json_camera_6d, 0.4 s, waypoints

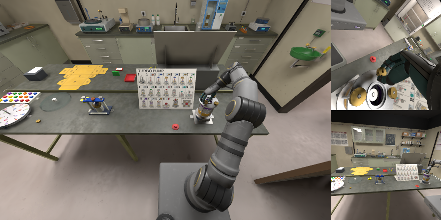R 247 -54 672, -5 65 76, -97 15 -19, 21, tips 12 21 105, 20 55 105, 5 54 105. Base. Head 0 50. Camera 687, 0 -64 -77
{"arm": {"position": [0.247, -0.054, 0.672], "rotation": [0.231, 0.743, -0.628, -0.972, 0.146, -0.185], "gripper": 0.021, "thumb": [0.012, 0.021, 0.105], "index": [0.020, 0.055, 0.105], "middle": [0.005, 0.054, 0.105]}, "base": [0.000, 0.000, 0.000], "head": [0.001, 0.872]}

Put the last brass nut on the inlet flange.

{"arm": {"position": [0.246, -0.049, 0.678], "rotation": [0.231, 0.743, -0.628, -0.972, 0.146, -0.185], "gripper": 0.006, "thumb": [0.013, 0.026, 0.104], "index": [0.019, 0.052, 0.104], "middle": [0.005, 0.052, 0.105]}, "base": [0.000, 0.000, 0.000], "head": [0.002, 0.872]}
